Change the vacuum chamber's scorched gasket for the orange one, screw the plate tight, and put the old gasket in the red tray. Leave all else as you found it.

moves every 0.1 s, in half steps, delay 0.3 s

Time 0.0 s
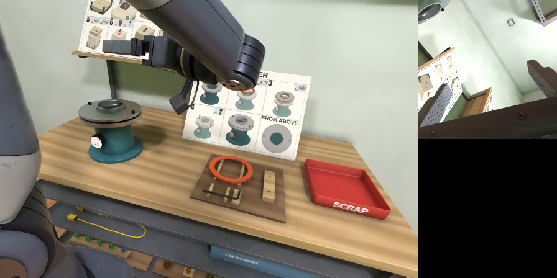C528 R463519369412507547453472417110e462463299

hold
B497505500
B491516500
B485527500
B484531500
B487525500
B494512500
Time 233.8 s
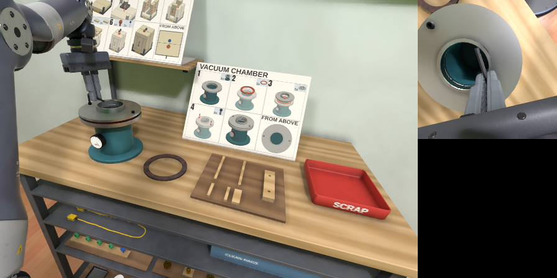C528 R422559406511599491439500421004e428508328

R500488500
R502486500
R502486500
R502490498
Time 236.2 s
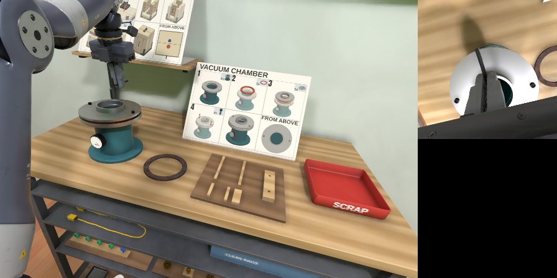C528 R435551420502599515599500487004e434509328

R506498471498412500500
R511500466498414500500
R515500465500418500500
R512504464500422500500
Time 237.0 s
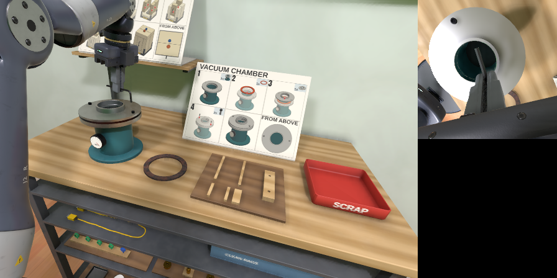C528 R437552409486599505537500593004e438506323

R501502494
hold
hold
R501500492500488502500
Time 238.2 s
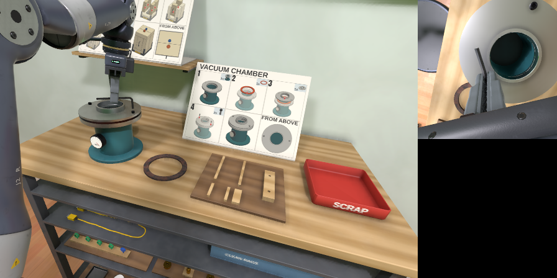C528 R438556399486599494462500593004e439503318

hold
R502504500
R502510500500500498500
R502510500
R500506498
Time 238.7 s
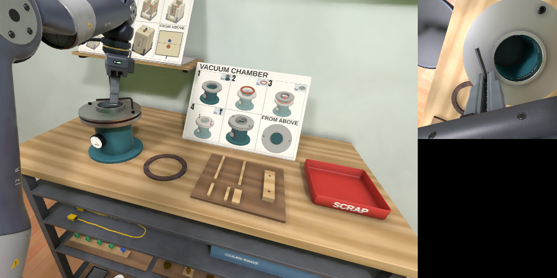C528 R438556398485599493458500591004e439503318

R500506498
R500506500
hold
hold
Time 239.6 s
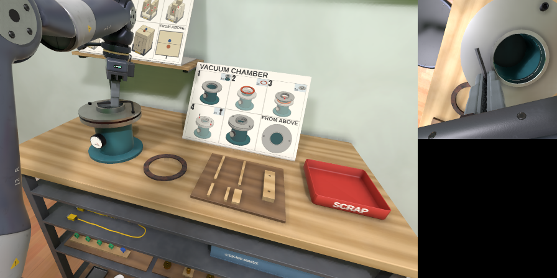C528 R438559398486599493460501592004e439503318

R497500521500554500500
R498500527502562500500
R502500528502564500500
R504500528504564499500
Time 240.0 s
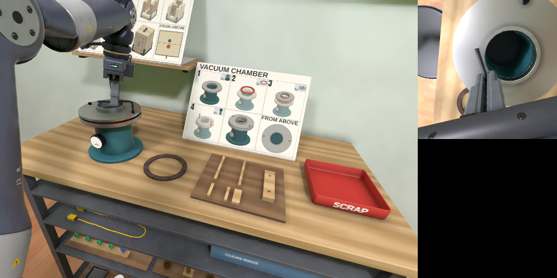C528 R437559401485599495479501598004e439504319

R508500527504564499500
R510500527502566500500
R514500526502568500500
R518500525504568497500
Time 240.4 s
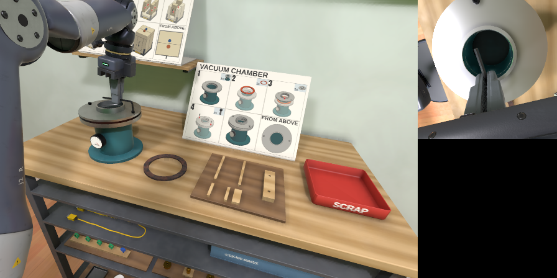C528 R437559406485599502524501597004e439504320

R522500525504568497500
R524500523502566498500
R527500520502566498500
R531500517504568497500
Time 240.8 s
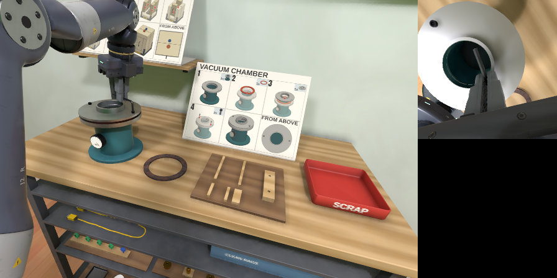C528 R439559411487599509565501576004e439505321

R533500515504566497500
R530500511502556498500
R526500508502540498500
R521500507501524496500
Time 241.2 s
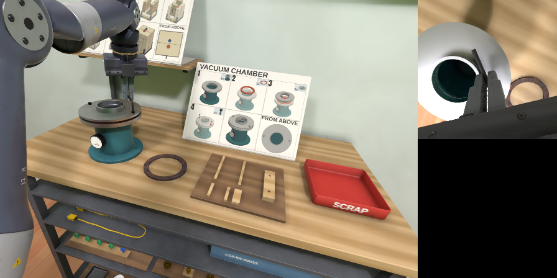C528 R443559414493599514592501539005e439505322

hold
hold
R510500500502490498500
R503500495502474498500
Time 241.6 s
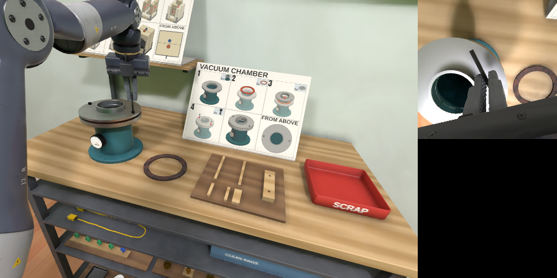C528 R446559415496599515599502514007e440505322

R499500492502468498500
R494500491500468498500
R497498492500480498500
R501496494
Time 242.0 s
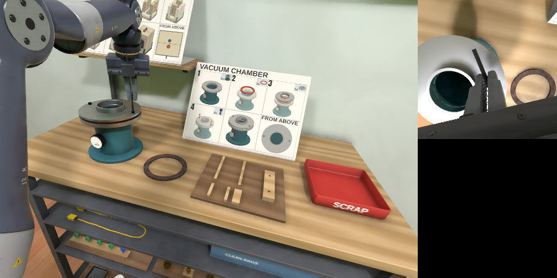C528 R446559415495599515597501525004e440505321

R503494493
R503492493
R501488494
R501486494
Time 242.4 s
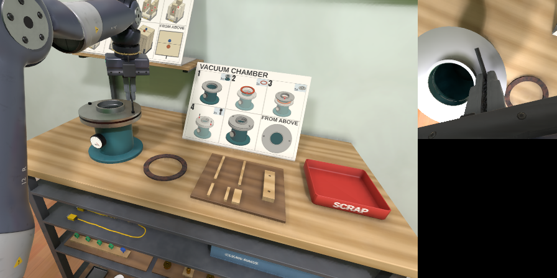C528 R444559414494599515592500539004e439505321

R502486498498498500500
R502486498
R502492498500500500500
hold
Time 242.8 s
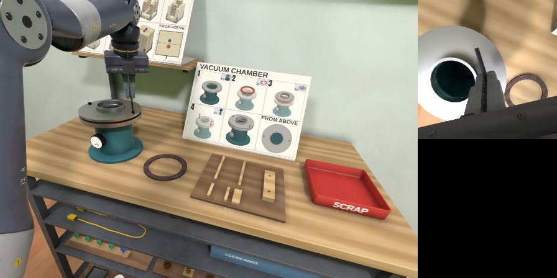C528 R444557414494599515592500539004e439505321

hold
R506498499500512500500
R512498498500526500500
R520498497500544500500
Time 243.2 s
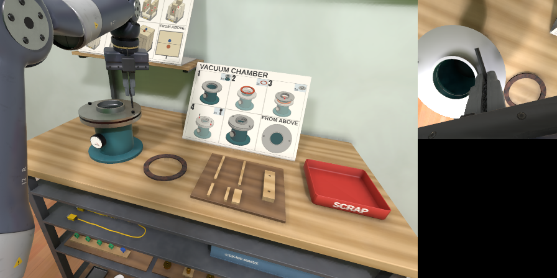C528 R444555413494599514592500540004e439505321

R528498496502560498500
R532496497502568498500
R532496495500572498500
R532498495500570498500
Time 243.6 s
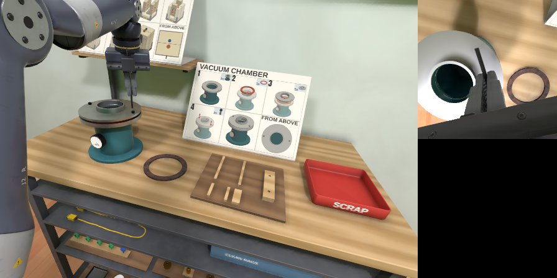C528 R447555413497599515598500521004e440505321

R530498495502566498500
R522498497500550500500
R515498496500534500500
R510498496500518500500
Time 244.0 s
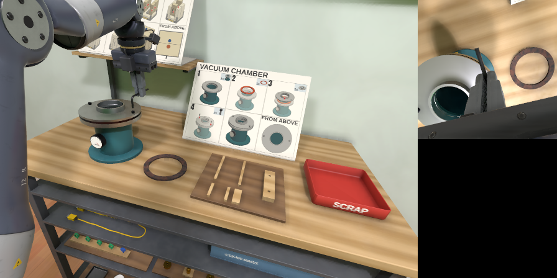C528 R454555413506599514595499468004e440504320

hold
hold
R494508503500496500500
R489516506500492500500
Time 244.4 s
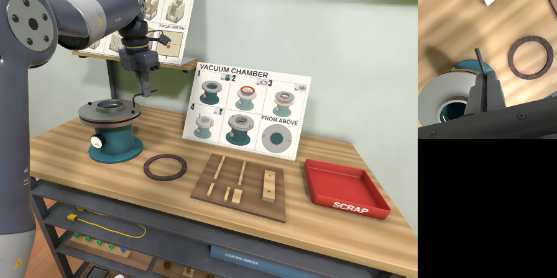C528 R457554412510599512582499443004e441505321

R490516504500492500500
R494510501500494502500
R498506500
R500508500
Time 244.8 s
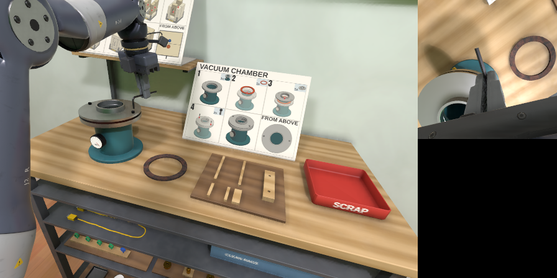C528 R456556413509599512584499445004e440505322

R500508498
R500508500
hold
hold
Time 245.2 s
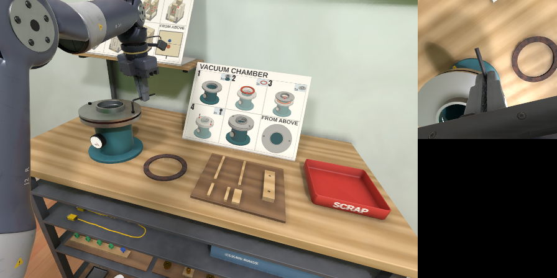C528 R455558413508599512585500448004e440505322

R502502498500504500500
R504502497500508500500
hold
hold
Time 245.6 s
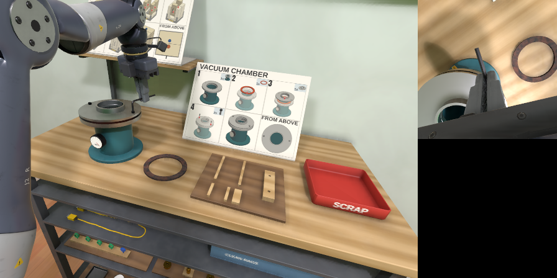C528 R455559413508599512585500447004e440505322

hold
R502504500498502500500
hold
R500504500500500500500
hold
